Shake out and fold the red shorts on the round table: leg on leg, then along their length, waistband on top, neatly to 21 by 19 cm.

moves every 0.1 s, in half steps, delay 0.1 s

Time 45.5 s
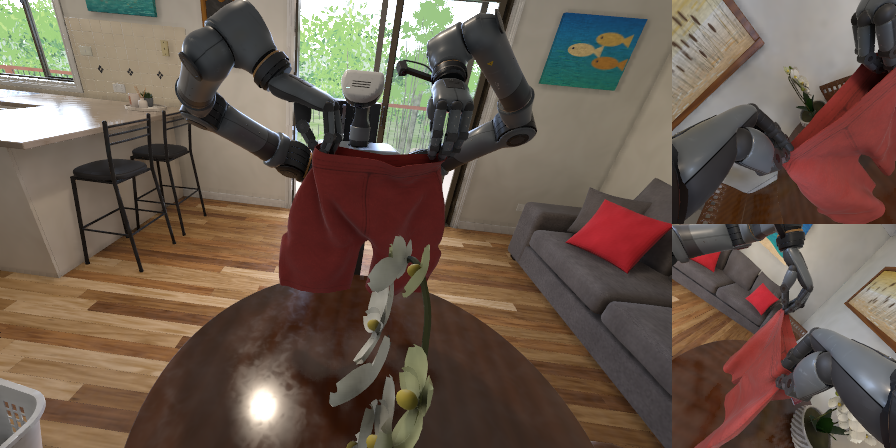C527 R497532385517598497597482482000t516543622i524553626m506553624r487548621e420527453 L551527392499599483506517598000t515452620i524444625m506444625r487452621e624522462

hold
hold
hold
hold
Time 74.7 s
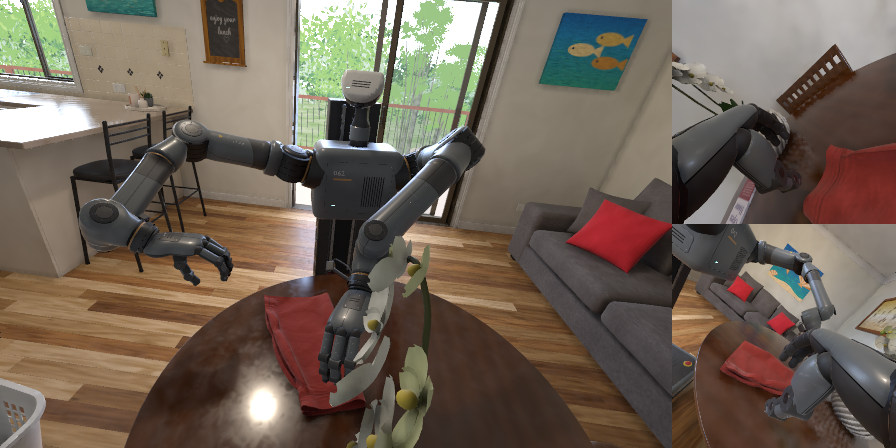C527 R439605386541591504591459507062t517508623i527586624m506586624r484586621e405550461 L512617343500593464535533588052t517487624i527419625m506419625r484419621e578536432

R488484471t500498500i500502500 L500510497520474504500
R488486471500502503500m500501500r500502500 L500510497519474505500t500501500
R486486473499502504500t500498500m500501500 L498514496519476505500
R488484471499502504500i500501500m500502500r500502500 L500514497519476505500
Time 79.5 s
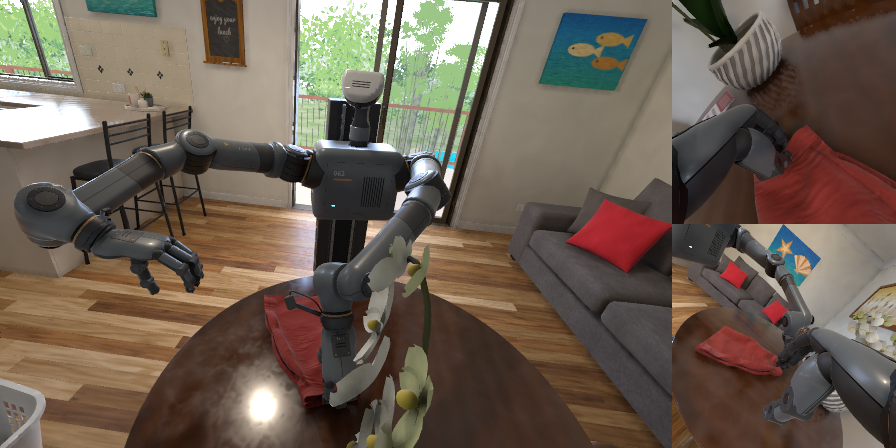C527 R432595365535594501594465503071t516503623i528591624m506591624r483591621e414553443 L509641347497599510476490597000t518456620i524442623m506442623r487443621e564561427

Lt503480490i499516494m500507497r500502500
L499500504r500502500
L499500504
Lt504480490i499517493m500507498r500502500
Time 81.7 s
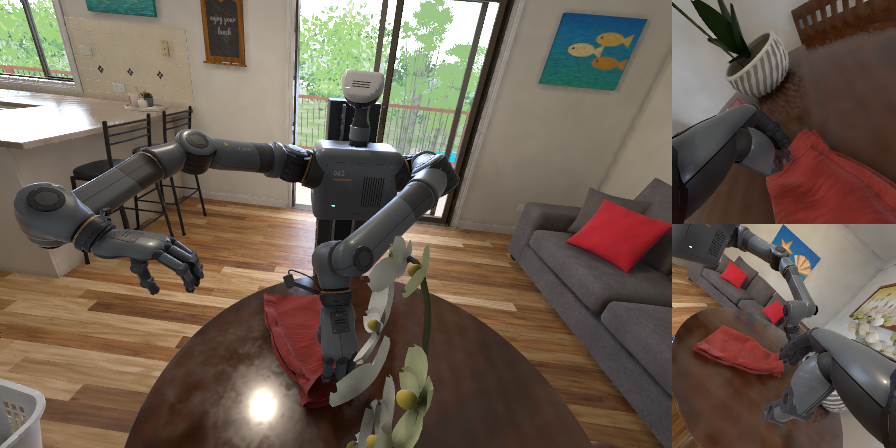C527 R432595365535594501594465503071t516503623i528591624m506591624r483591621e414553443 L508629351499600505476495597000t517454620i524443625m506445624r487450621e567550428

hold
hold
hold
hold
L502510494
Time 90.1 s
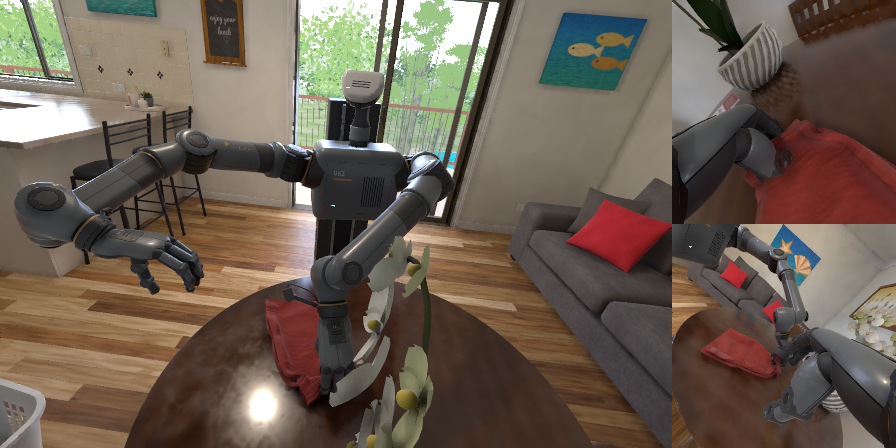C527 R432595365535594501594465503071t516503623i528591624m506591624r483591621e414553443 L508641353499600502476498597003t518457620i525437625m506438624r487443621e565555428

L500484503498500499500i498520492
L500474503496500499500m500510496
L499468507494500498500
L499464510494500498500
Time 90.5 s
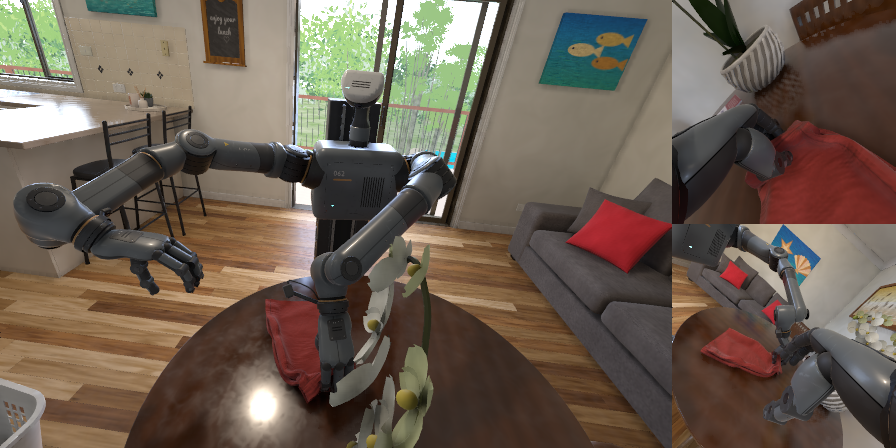C527 R432595365535594501594465503071t516503623i528591624m506591624r483591621e414553443 L508638353500600500476500597002t518457620i525438625m506439624r487444621e565552428

L498464514494500498500t503477489
L497464519493500499500m500510496e497456513
L495464522491500498500r500501500e494454516
L494464526491500498500i498520492
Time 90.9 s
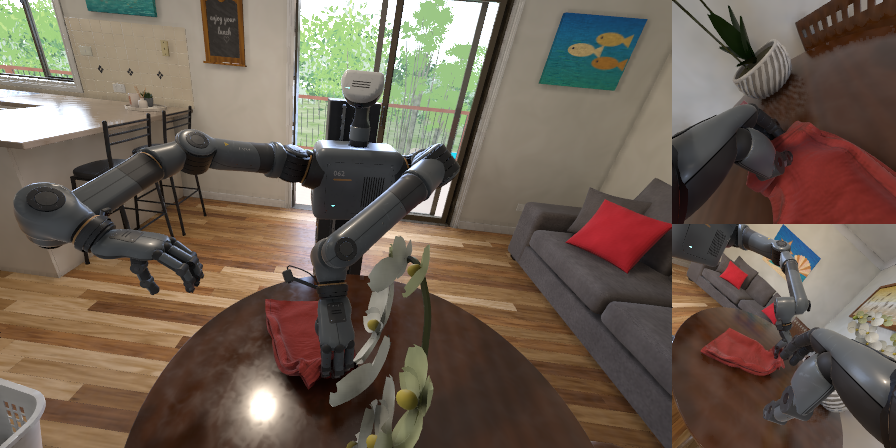C527 R432595365535594501594465503071t516503623i528591624m506591624r483591621e414553443 L507630356501600494477506597002t518457621i525438625m506439625r487444621e565542431

L496466530491500498500
L495470535491500498500
L492472538491500498500
L491476539493500496500
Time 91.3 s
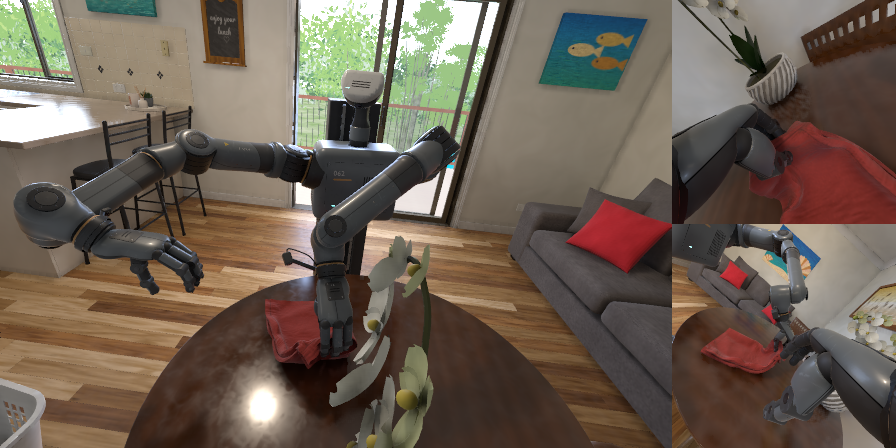C527 R432595365535594501594465503071t516503623i528591624m506591624r483591621e414553443 L506623362503599488477512596002t518457621i525438625m506439625r487445621e565535434

L491482542493500496500
L490486544491500498500
L490490544491500498500
L491494545491500498500
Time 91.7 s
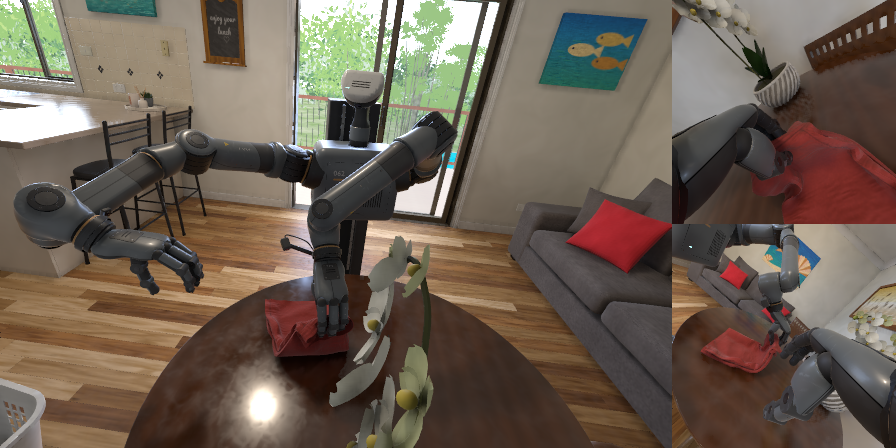C527 R432595365535594501594465503071t516503623i528591624m506591624r483591621e414553443 L504619370504598482477519595002t518457621i525438625m506439625r487445621e562528438

L490500546491500498500
L490506544493500496500e483492511
L489508541493500496500e490504499
L492512538491498498500e496512492
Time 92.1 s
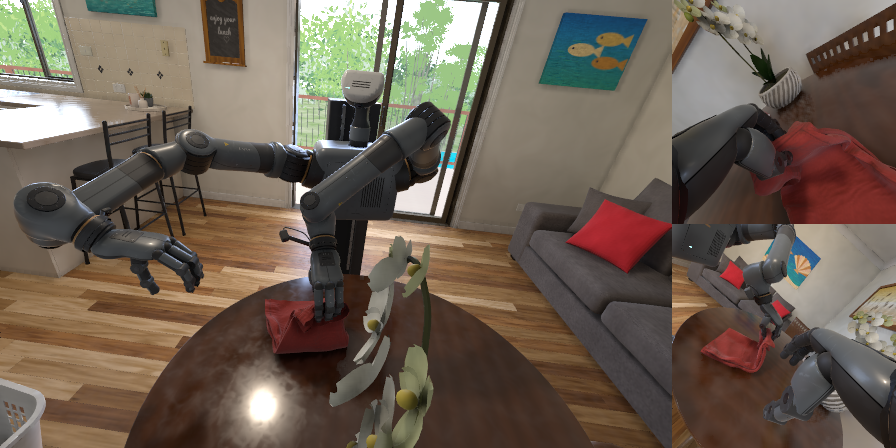C527 R432595365535594501594465503071t516503623i528591624m506591624r483591621e414553443 L502619380506597475477526594002t518457621i525438625m506439625r487445621e558524442

L493516536493500499500e498518490
L493518533494500498500e497522487
L494518529494500498500e496524486
L495518522493500499500e495522488
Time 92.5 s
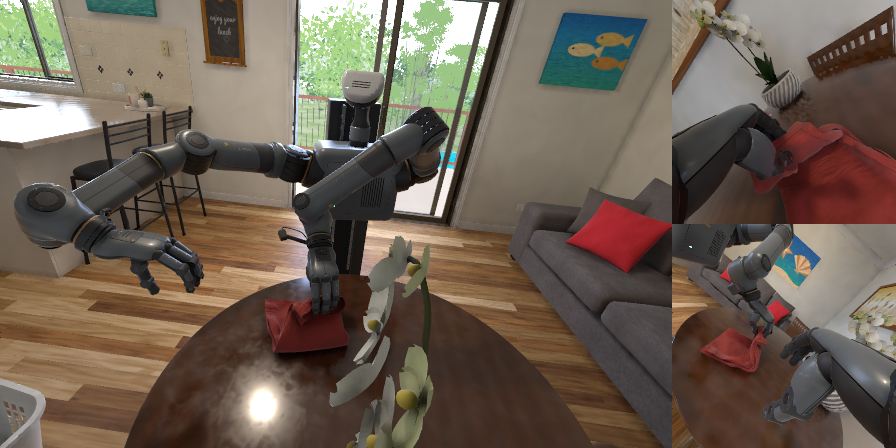C527 R432595365535594501594465503071t516503623i528591624m506591624r483591621e414553443 L500622388508595469477532592002t518457621i525438625m506439625r487445621e558529439

L496516517493500499500i498521492e494520492
L498510512
Lt503477488
Lm500511495r500501500
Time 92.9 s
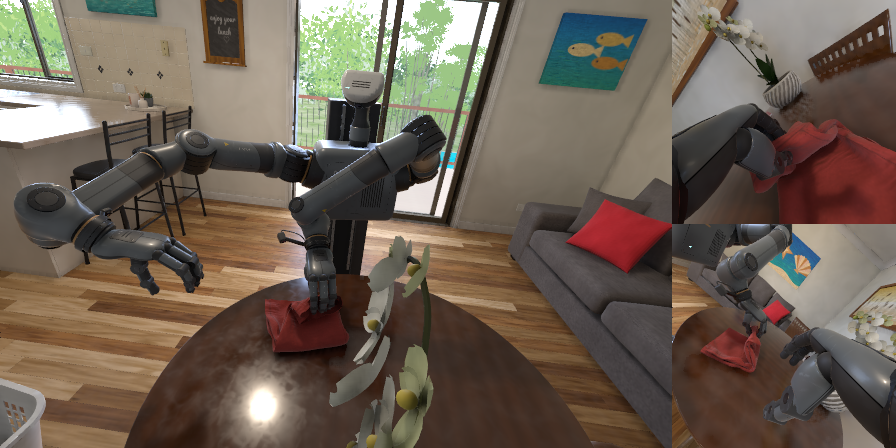C527 R432595365535594501594465503071t516503623i528591624m506591624r483591621e414553443 L500625391508594466478535591002t518457621i525438625m506439625r487445621e557532438

hold
hold
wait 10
Le512512489
Le529532475
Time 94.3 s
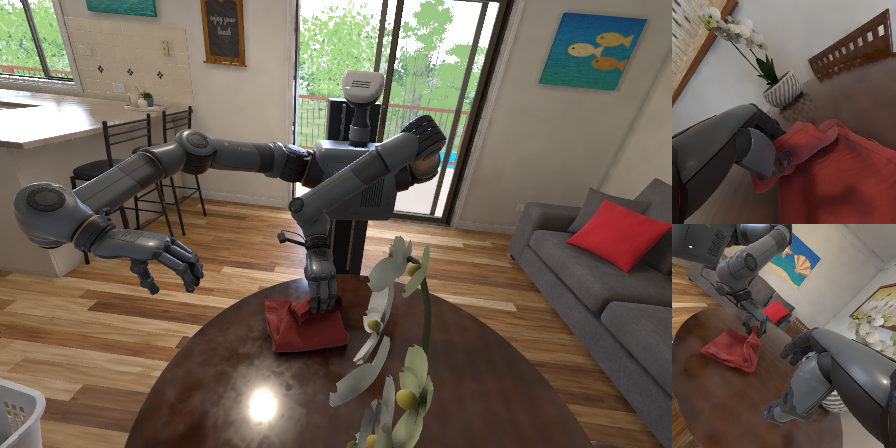C527 R432595365535594501594465503071t516503623i528591624m506591624r483591621e414553443 L500625391508594466478535591002t518457621i525438625m506439625r487445621e558532437

Le537546468
L500502500e540552468
Le537554471
Le532552477
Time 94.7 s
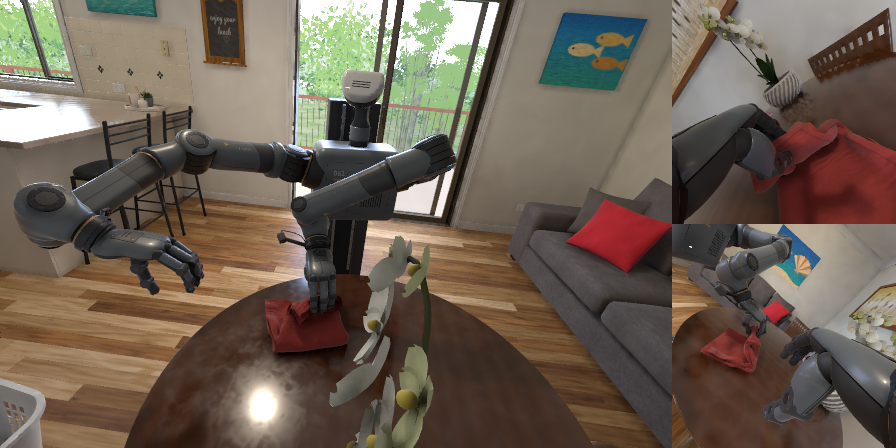C527 R432595365535594501594465503071t516503623i528591624m506591624r483591621e414553443 L500625391508594466478535591002t518457621i525438625m506439625r487445621e564540432

L500504506496500499500
L498508509490500497500
L498512512485500496500
L497514513484500497500
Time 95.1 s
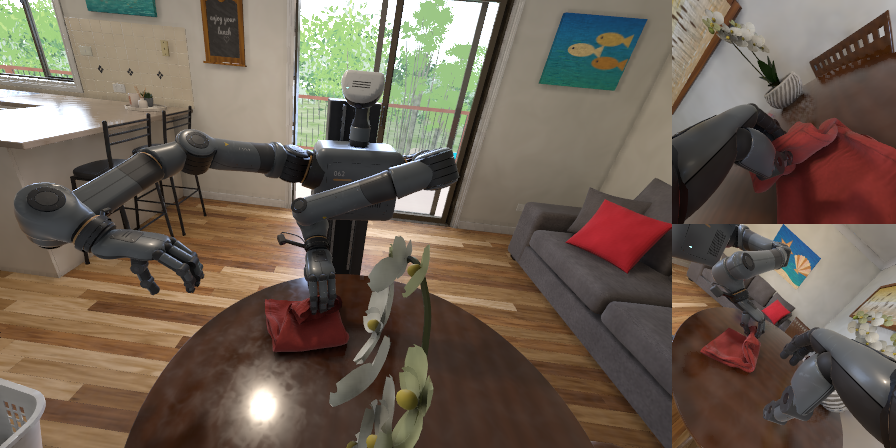C527 R432595365535594501594465503071t516503623i528591624m506591624r483591621e414553443 L500626392510592461478540589002t518457621i525438625m506439625r487445621e566547429

L497518513483500496500e472516502
L498520512481500495500
L499522510481500495500
L499520510483500496500
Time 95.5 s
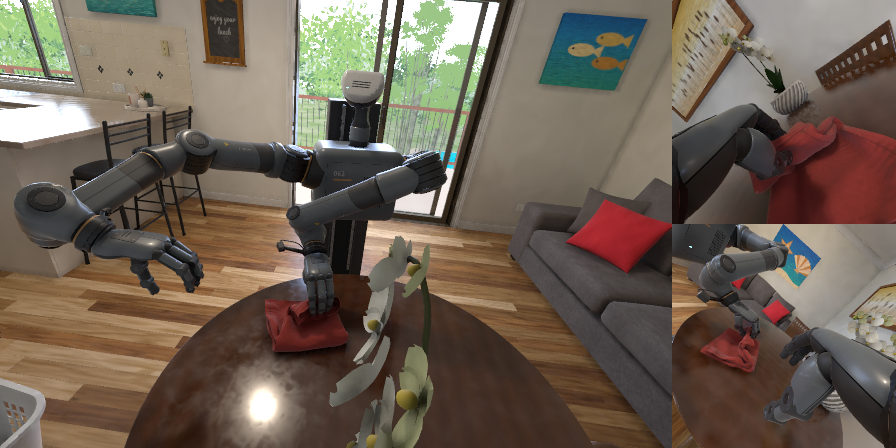C527 R432595365535594501594465503071t516503623i528591624m506591624r483591621e414553443 L499630394513586450480552583002t518457621i525438625m506439625r487446621e560550430

L498516509486500498500
L498514506488500498500
hold
hold
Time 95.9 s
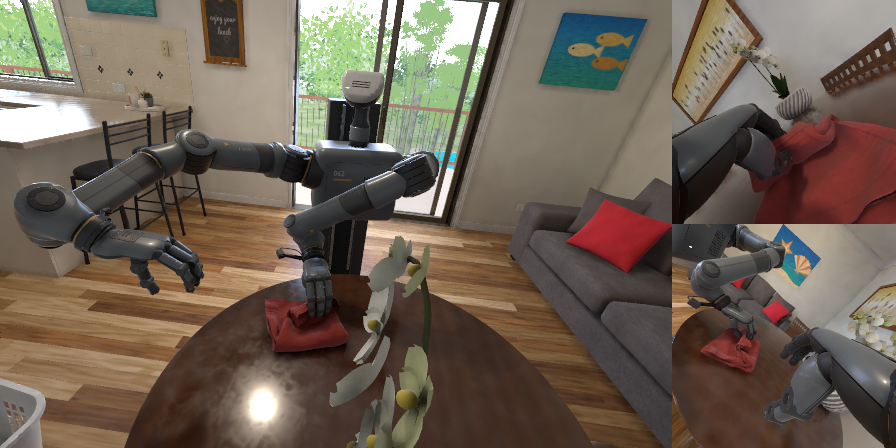C527 R432595365535594501594465503071t516503623i528591624m506591624r483591621e414553443 L499633395514580442481560578002t518457621i525438625m506439625r487446621e554553431

L502500501
L502500501
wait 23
L500500503t502483493i499517494m500509497
L499500504503500500500t501486495i499515495m500508497
L499498504t501492497i499512496m500505498r500498500
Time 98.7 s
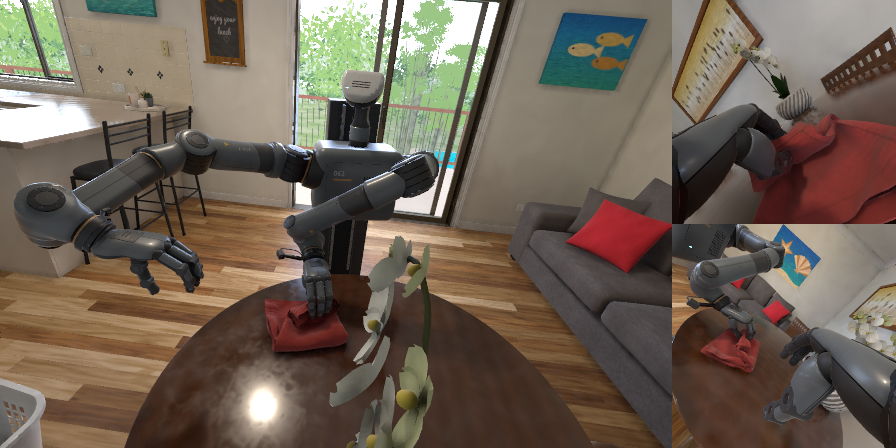C527 R432595365535594501594465503071t516503623i528591624m506591624r483591621e414553443 L499634395514580442481560578002t518457621i525438625m506439625r487446621e554553431

L499498504503500500500t500502500i500505498m500502498r500495500
L500498506t499513502i500496499m500495499r499489500
L500498506503500503500t499510502i500500499m500499500r499494500
L499498504503500503500t499514501i501493500m500493500r499492500
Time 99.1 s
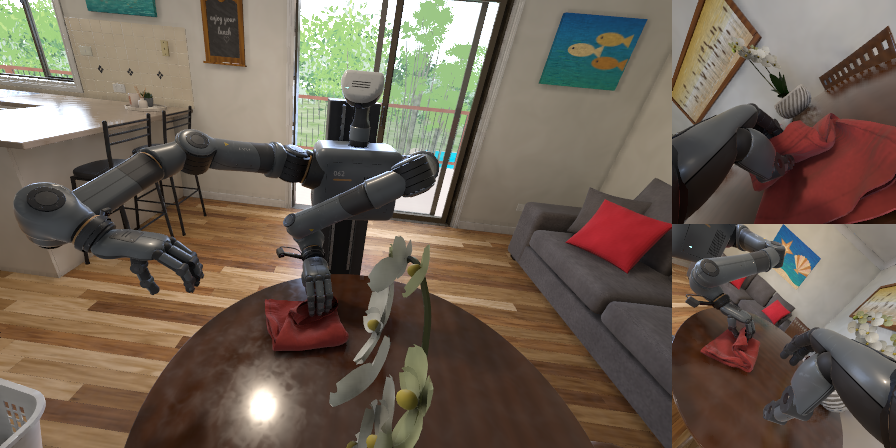C527 R432595365535594501594465503071t516503623i528591624m506591624r483591621e414553443 L499633397514582444480558579014t517467623i525437624m506437624r486437621e554553431

L499500504504500501500t500509501i500497501m500497501r500497500
L499500504t500511500i501492500m500492500r499492500
L499498504503500500500t500502500i500498500m500498500r500497500
L498498506t500504500i501493500m500493500r499493500
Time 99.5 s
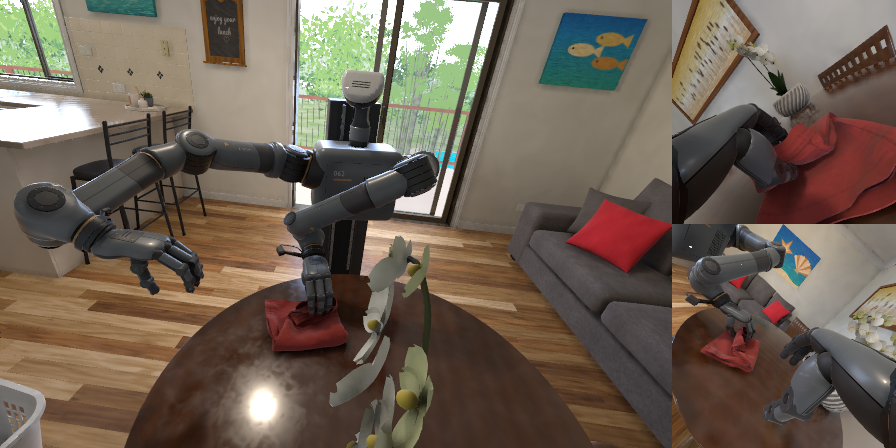C527 R432595365535594501594465503071t516503623i528591624m506591624r483591621e414553443 L498633397513583446480556581031t517478624i526431624m506431625r485431621e555553431

L499498507504500501500t500499500i500498500m500498500r500498500
L498496514509500502500t500505500i501493500m500493500r499493500
L496494520512500505500t500501500i500499500m500498500r500498500
L494494523513500503500t500507500i501493500m500493500r499493500
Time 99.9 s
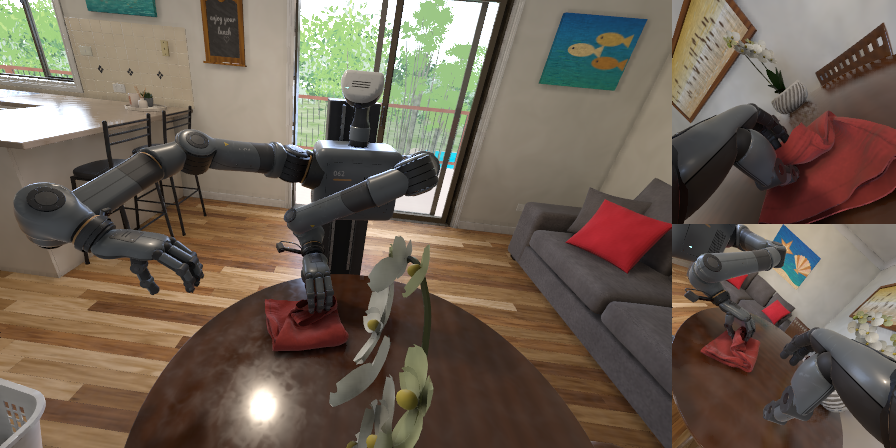C527 R432595365535594501594465503071t516503623i528591624m506591624r483591621e414553443 L498633400512586451479551584038t517481624i526426625m506426625r485425621e556552431

L495494525513500503500t500502500i500499500m500499500r500499500
L495494525513500503500t500506500i501494500m500494500r499494500
L495494525513500503500t500501500i500499500m500499500r500499500
L495494522513500503500t500505500i500495500m500495500r500495500
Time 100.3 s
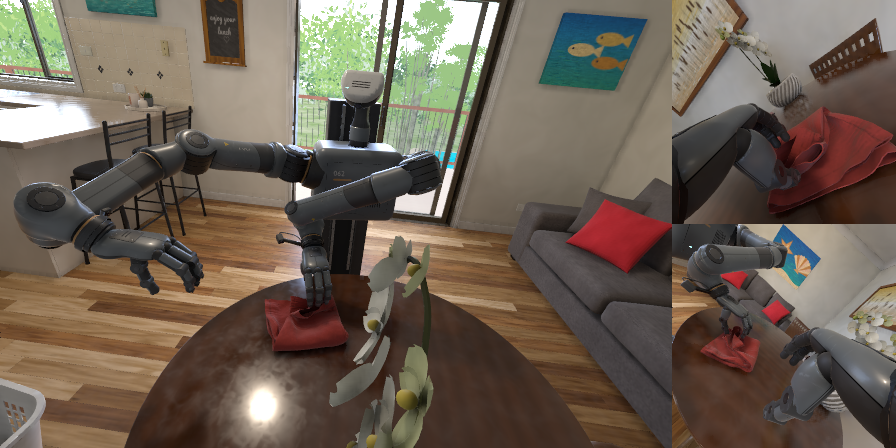C527 R432595365535594501594465503071t516503623i528591624m506591624r483591621e414553443 L496632405510590458479543588046t516484624i526422625m506422625r485422621e558551430

L494494523515500504500t500502500i500498500m500499500r500499500
L495494525515500504500t500505500i500496500m500496500r500496500
L495494525513500503500t500502500i500498500m500498500r500499500
L495496522514500502500t500504500i500496500m500496500r500496500
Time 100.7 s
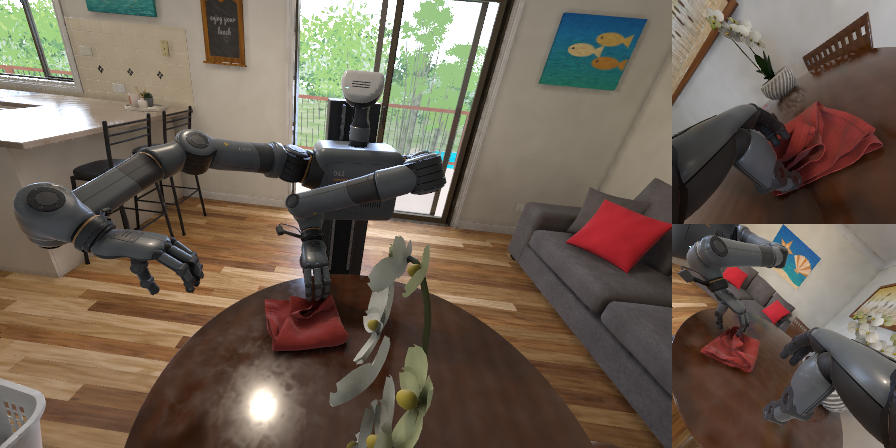C527 R432595365535594501594465503071t516503623i528591624m506591624r483591621e414553443 L495630411507595469477532592054t516489624i527418625m506418625r484418621e561551430

L495492522516500503500t500502500i500498500m500498500r500498500
L502480520516504503500t500504500i500496500m500496500r500496500e529498493
L510464516517508504500t501502500i500498500m500498500
L524450509515508504500t501503500i500497500m500497500r500497500
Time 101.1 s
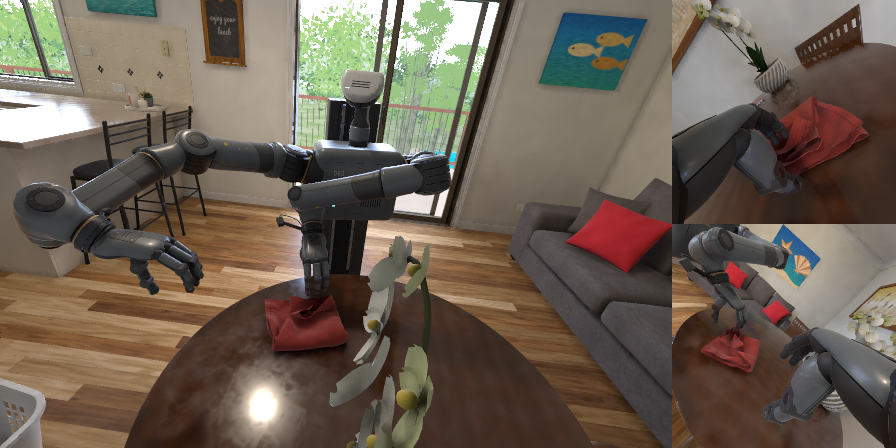C527 R432595365535594501594465503071t516503623i528591624m506591624r483591621e414553443 L495626416504598480480520596061t516492624i527415625m506414625r484415621e567550428

L535440505515510504500i500498500m500498500r500497500
L550436503514512502500t500503500i500497500m500497500r500497500
L558440499514512502500
L540464499
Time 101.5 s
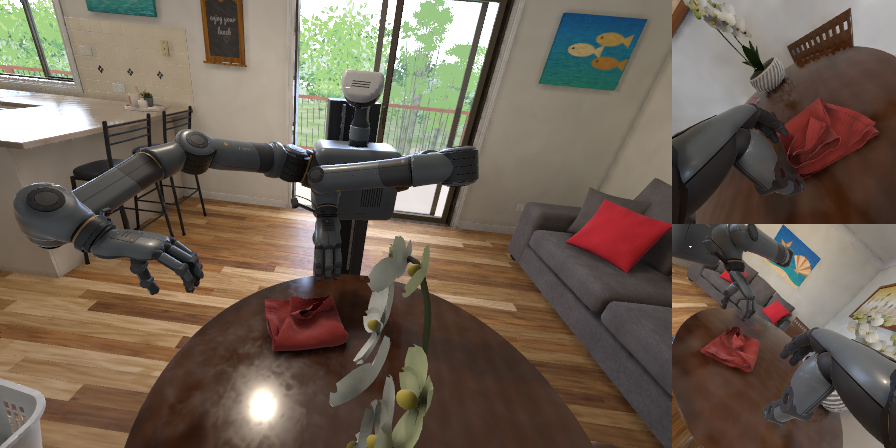C527 R432595365535594501594465503071t516503623i528591624m506591624r483591621e414553443 L503615417502599489486511598065t517494624i527412625m506412625r484412621e579544429

L514488499503502500500
hold
hold
hold
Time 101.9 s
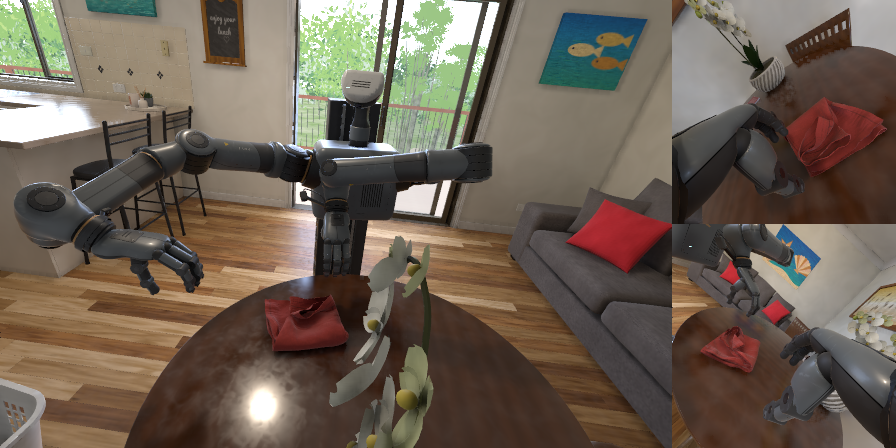C527 R432595365535594501594465503071t516503623i528591624m506591624r483591621e414553443 L506612417501600491488509599067t517495624i527411625m506411625r484411621e587542430

hold
L502500501
L502500501
hold
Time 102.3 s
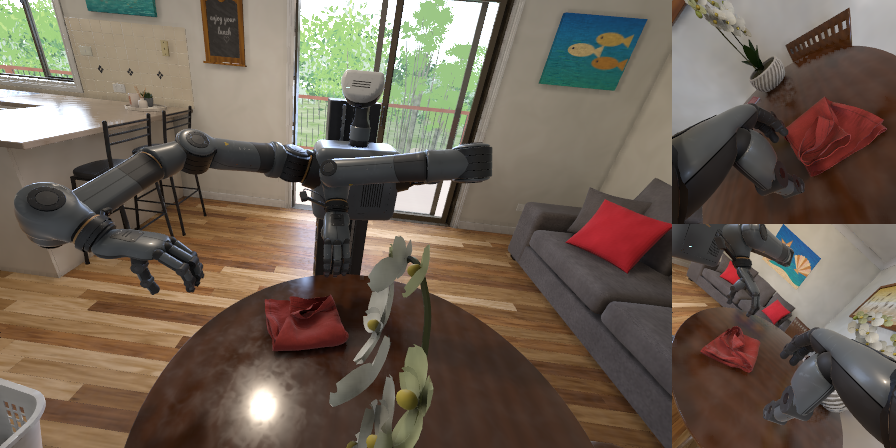C527 R432595365535594501594465503071t516503623i528591624m506591624r483591621e414553443 L507612417501600491488509599067t517495624i527411625m506411625r484411621e587542430

hold
hold
L489500491503498500500t500501500i500499500m500499500r500499500
L479500482506496502500t500502500i500498500m500498500r500498500
L472500477509494502500
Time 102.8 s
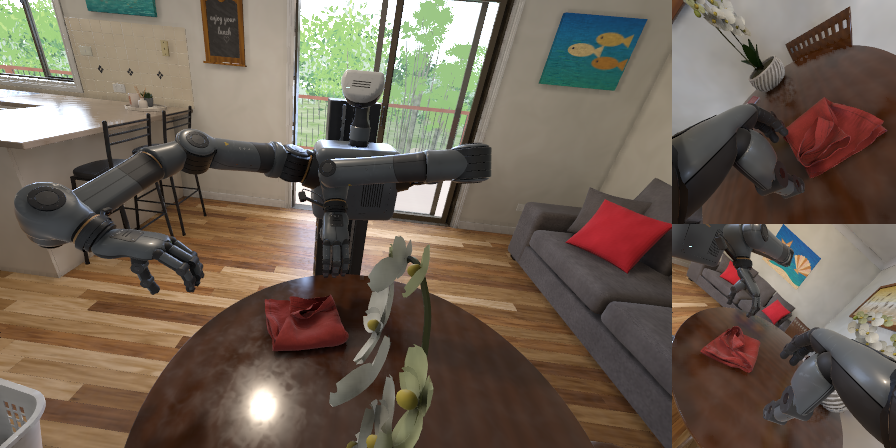C527 R432595365535594501594465503071t516503623i528591624m506591624r483591621e414553443 L505612416501600492487508599068t517495624i527411625m506411625r484411621e587542430

L471500473509494502500t500502500i500498500m500498500r500498500
L469502472509492502500
L469502472509492502500t500503500i500498500m500498500r500498500
L469504469510492503500m500498500
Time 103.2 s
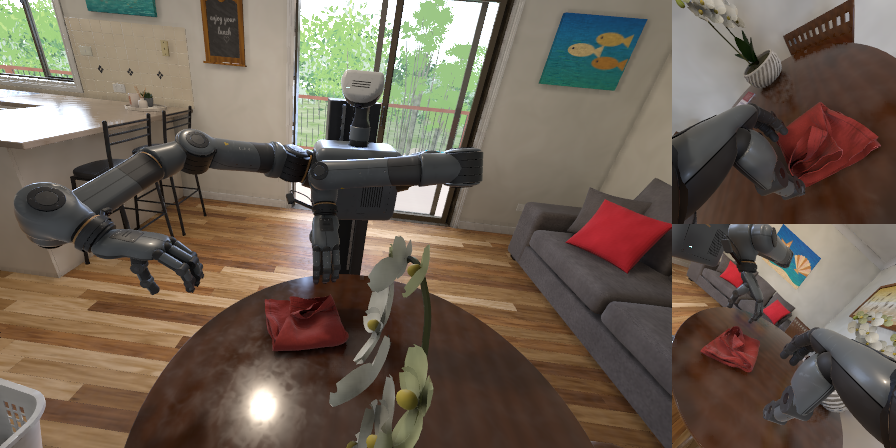C527 R432595365535594501594465503071t516503623i528591624m506591624r483591621e414553443 L499612410500600499482501598072t517497624i528409625m506409625r483409621e582545429

L470504467510490503500t500503500i500497500m500497500r500497500
L474504468510490503500
L479506469512490505500t500503500i500497500m500497500r500497500
L483508470513490503500t500502500
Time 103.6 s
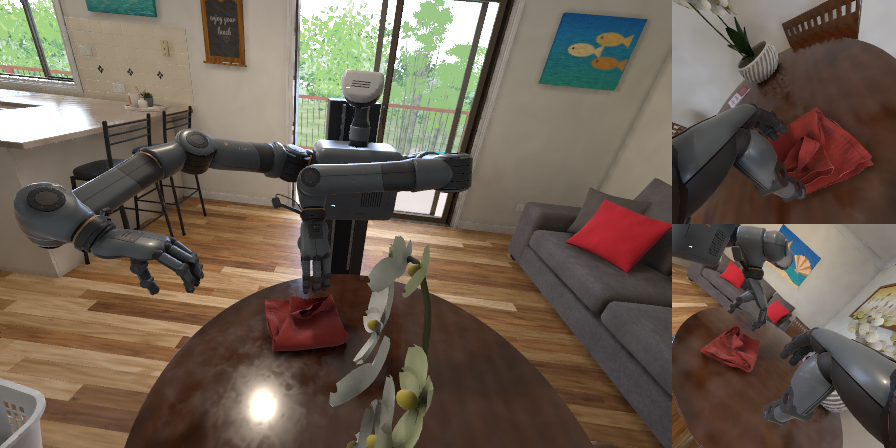C527 R432595365535594501594465503071t516503623i528591624m506591624r483591621e414553443 L492613403497600509474491596079t517501624i528406625m506406625r483406621e575549428

L488508471513490503500t500503500i500498500m500497500r500497500
L493510474512490505500i500498500
L501514474512488505500t500502500i500497500m500497500r500497500
L506524477510490503500i500498500
